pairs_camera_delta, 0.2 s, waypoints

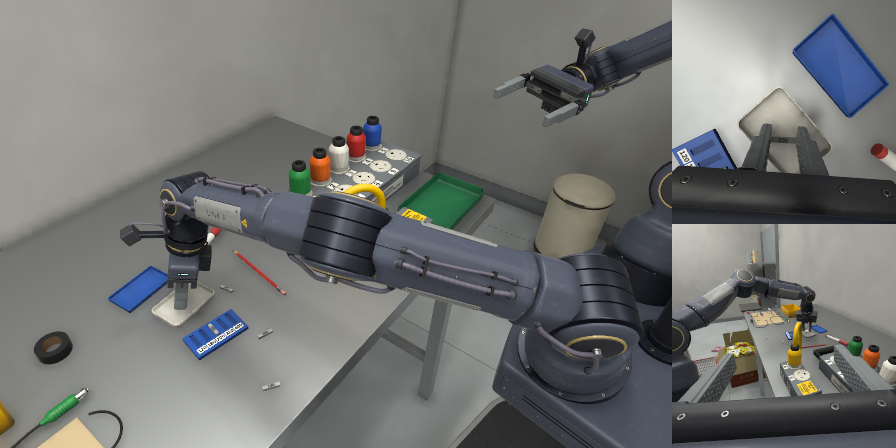R 353 -223 894, -85 42 -33, -53 -58 62, 110. L -286 132 875, -24 79 56, -21 -61 77, 27. Camera 674, 0 -78 -62

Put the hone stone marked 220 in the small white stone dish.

R: position x=+0 y=+0 z=+0 rotation rx=+0.0 ry=+0.0 rz=+0.1 | L: position x=+0 y=+5 z=+3 grip=-3
